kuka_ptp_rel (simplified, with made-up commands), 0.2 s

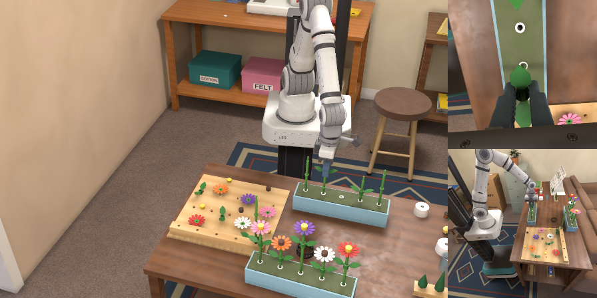R joints -17 20 118 0 43 -65, 490 129 162, -1 0 -100, 99 -14 -1, 14. Torso joints 521. Base. Camera 1943 80 1279, -80 -16 -58, -18 98 -3

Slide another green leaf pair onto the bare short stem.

PTP_REL {A1 0.00, A2 1.64, A3 0.68, A4 0.00, A5 -2.32, A6 0.00}
GRIP(9.6)
